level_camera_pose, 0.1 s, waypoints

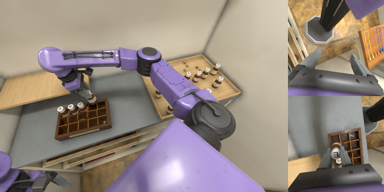R -278 463 337, 18 98 4, 26 -1 -97, 28. L -275 475 -75, 34 86 -37, -18 -32 -93, 94. Base. Head -44 55. Camera 641, 0 82 57, 100 0 0
R431616334518598504526499403028 L431619231534586463482468407094 B500500500 E500500

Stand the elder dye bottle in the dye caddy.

R425622333517598505527500404018 L431619232534587464481468407094 E502500
